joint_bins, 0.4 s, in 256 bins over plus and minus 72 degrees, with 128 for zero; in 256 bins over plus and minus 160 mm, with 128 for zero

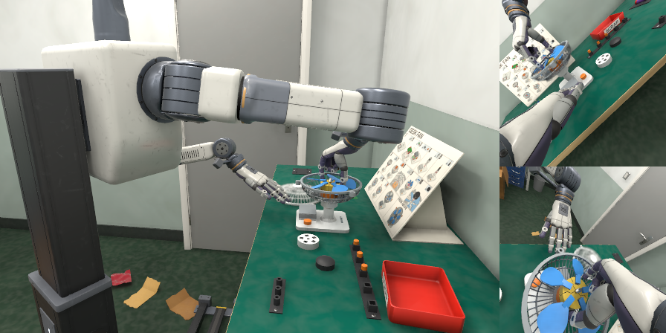R joints 78 55 -90 82 116 -56 -58, 581 -258 1014, 0 0 -100, 29 96 0, 46, tips 15 5 124, 15 88 125, 6 43 74, -10 40 66, -21 39 60. L joints 33 20 -54 99 48 -60 -15, 475 -44 907, 3 -8 -100, -37 93 -9, 29, tips 56 -104 74, 26 -141 100, 4 -153 102, -18 -145 97, -40 -122 85. Torso joints 811. Base. Camera -334 -716 1356, 72 63 -29, 65 -76 -1

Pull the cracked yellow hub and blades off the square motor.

127 127 128 127 128 129 127 122 128 128 128 128 128 128 128 128 128 128 128 128 128 128 128 128 128 128 128 128 128 128 77 128 128 128 128 128 128 128 128 128 128 128 128 128 128 128 128 128 128 128
